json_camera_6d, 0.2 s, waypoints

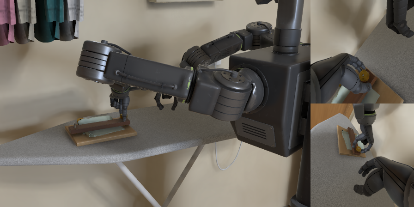R 43 12 1344, -1 95 32, -95 -11 29, 30, tips 13 18 104, 20 60 105, 6 60 105, -8 34 55, -18 33 50. L -111 42 1343, -1 95 32, 15 32 -94, 38, tips 12 -14 104, 20 -65 105, 5 -65 105, -9 -34 53, -18 -33 48. Base. Camera 1405, 0 -95 -32
{"right": {"position": [0.043, 0.012, 1.344], "rotation": [-0.311, 0.304, -0.900, -0.950, -0.105, 0.292], "gripper": 0.030, "thumb": [0.013, 0.018, 0.104], "index": [0.020, 0.060, 0.105], "middle": [0.006, 0.060, 0.105], "ring": [-0.008, 0.034, 0.055], "little": [-0.018, 0.033, 0.050]}, "left": {"position": [-0.111, 0.042, 1.343], "rotation": [0.988, -0.041, 0.147, 0.152, 0.318, -0.936], "gripper": 0.038, "thumb": [0.012, -0.014, 0.104], "index": [0.020, -0.065, 0.105], "middle": [0.005, -0.065, 0.105], "ring": [-0.009, -0.034, 0.053], "little": [-0.018, -0.033, 0.048]}, "base": [0.000, 0.000, 0.000]}

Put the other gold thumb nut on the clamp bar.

{"right": {"position": [0.043, 0.012, 1.344], "rotation": [-0.311, 0.304, -0.901, -0.950, -0.105, 0.292], "gripper": 0.030, "thumb": [0.013, 0.018, 0.104], "index": [0.020, 0.061, 0.105], "middle": [0.006, 0.061, 0.105], "ring": [-0.009, 0.034, 0.055], "little": [-0.017, 0.033, 0.050]}, "left": {"position": [-0.118, 0.023, 1.339], "rotation": [0.986, -0.046, 0.159, 0.165, 0.317, -0.934], "gripper": 0.038, "thumb": [0.013, -0.014, 0.104], "index": [0.020, -0.065, 0.105], "middle": [0.005, -0.065, 0.105], "ring": [-0.009, -0.034, 0.055], "little": [-0.017, -0.033, 0.049]}, "base": [0.000, 0.000, 0.000]}
